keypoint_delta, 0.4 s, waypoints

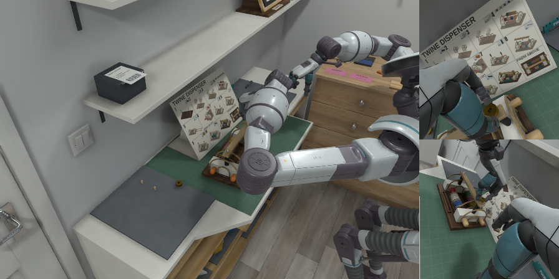R 401 821 1366, -17 98 -6, -93 -18 -31, 80, tips 22 -9 153, 22 127 154, 8 55 98. L 170 865 1225, -1 100 -1, 88 1 -47, 13, tips 22 -35 153, 23 -79 155, 8 -56 78. Base. Camera 1034, 0 63 78, 100 1 0

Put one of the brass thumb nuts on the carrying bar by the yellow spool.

R500500500505501502495499499t500495499i500503499m501499495 L500500501504500497496500501t501502500i500497500m500500500 B500500500
